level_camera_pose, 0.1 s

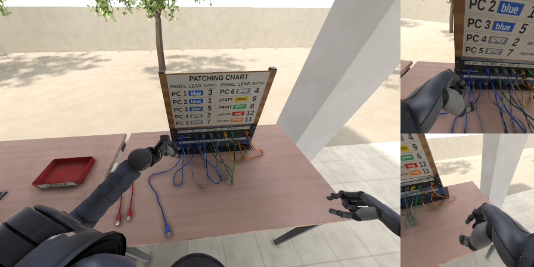R 446 477 174, -57 77 30, 47 0 88, 17, tips 15 24 124, 15 70 125, 6 43 74, -10 40 66, -21 39 60. L -101 488 413, 62 75 24, 35 0 -93, 17, tips 15 -24 124, 15 -70 126, 7 -43 74, -10 -40 66, -22 -39 60. Base. Head 20 42. Camera 1471, 0 67 74, 100 0 0
R612619294443577530547500588017t500500500i500500500m500500500r500500500l500500500 L475622353562575524535500407017t500500500i500500500m500500500r500500500l500500500 B500500500 E500500

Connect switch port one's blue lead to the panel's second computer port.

L474621351565575513520500402017t501501500r500499500
